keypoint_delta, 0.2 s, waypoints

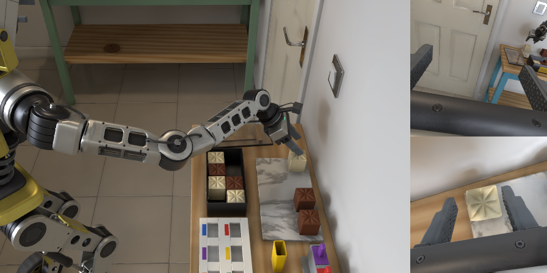R 279 900 938, 65 76 -4, -7 0 -100, 57. L -590 670 1340, 99 7 8, 8 1 -100, 110. Base. Camera 1811, 0 68 73, 100 0 0

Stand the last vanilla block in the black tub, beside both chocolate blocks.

R503511499504498500503498500 L499500500 B500500500
